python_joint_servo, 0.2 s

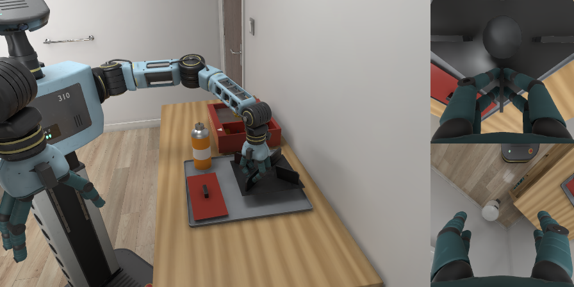R joints 128 34 -113 74 -60 98 126, 530 -210 350, 0 0 -100, 0 100 0, 112, tips 19 -66 131, 19 66 131, -19 66 131, -19 -66 131. L joints 94 49 -110 68 -81 75 17, 568 364 87, 1 -1 -100, 100 1 1, 0, tips 18 7 130, 19 -8 130, -19 -8 130, -19 7 130. Torso joints 747. Camera 955 -316 685, -54 67 -52, 80 60 -5
right.servo_j([2.234, 0.585, -1.980, 1.289, -1.050, 1.712, 2.198])
right.gripper.move(0.112)
right.move_thumb(0.019, -0.066, 0.131)
right.move_index(0.019, 0.066, 0.131)
right.move_middle(-0.019, 0.066, 0.131)
right.move_ring(-0.019, -0.066, 0.131)
left.servo_j([1.643, 0.854, -1.914, 1.182, -1.411, 1.311, 0.305])
left.gripper.move(0.000)
left.move_thumb(0.018, 0.007, 0.130)
left.move_index(0.019, -0.008, 0.130)
left.move_middle(-0.019, -0.008, 0.130)
left.move_ring(-0.019, 0.007, 0.130)
torso.move(0.747)

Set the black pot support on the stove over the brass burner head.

right.servo_j([2.235, 0.586, -1.980, 1.292, -1.050, 1.711, 2.200])
left.servo_j([1.766, 1.078, -1.911, 1.390, -1.450, 1.417, 0.294])
left.move_thumb(0.018, -0.020, 0.112)
left.move_index(0.019, 0.029, 0.100)
left.move_middle(-0.019, 0.030, 0.100)
left.move_ring(-0.019, -0.029, 0.101)
